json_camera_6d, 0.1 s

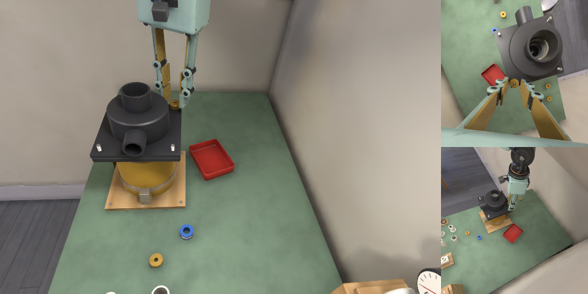R -111 -128 609, -12 73 68, -94 -31 16, 36. Camera 581, 9 -71 -70
{"arm": {"position": [-0.111, -0.128, 0.609], "rotation": [-0.321, 0.617, -0.719, -0.939, -0.305, 0.158], "gripper": 0.036}}

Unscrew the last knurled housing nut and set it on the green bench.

{"arm": {"position": [-0.112, -0.122, 0.615], "rotation": [-0.316, 0.620, -0.718, -0.942, -0.298, 0.158], "gripper": 0.036}}
